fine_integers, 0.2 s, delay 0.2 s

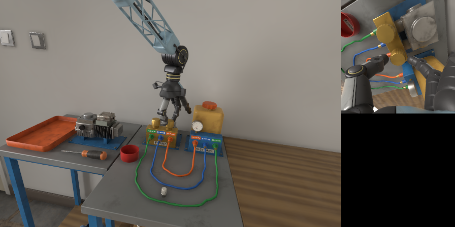R 845 -329 144, 0 0 -100, 99 -12 0, 45, tips 0 -35 176, 30 122 160, 0 33 178, -30 124 157. Camera 166 -672 457, 84 42 -35, 48 -88 8
84456,-32853,14375,23524,20788,15,4470,0,-3498,17580,3034,12171,15967,0,3302,17792,-3034,12426,15745

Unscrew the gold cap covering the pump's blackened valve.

84485,-32739,14255,23166,21284,-67,3644,0,-2998,17580,3034,12471,15667,0,2802,17792,-3034,12395,15796
